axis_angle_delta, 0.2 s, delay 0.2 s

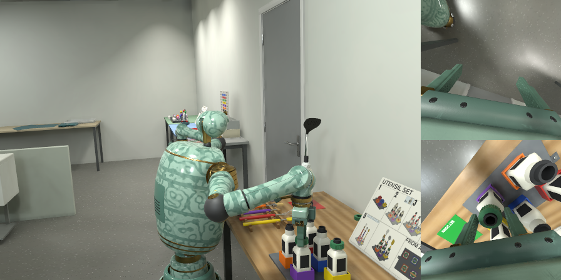R 227 -618 951, 0 0 -100, 66 75 0, 53. L 195 677 965, 0 0 -100, 0 100 0, 110. Base. Camera -457 -1651 1502, 34 93 -16, 94 -35 -5

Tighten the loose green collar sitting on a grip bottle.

right position: 0.1 0.0 0.0; rotation: 0.00 0.00 1.00 40.7
left position: 0.0 0.0 0.0
base: 0.0 0.0 0.0
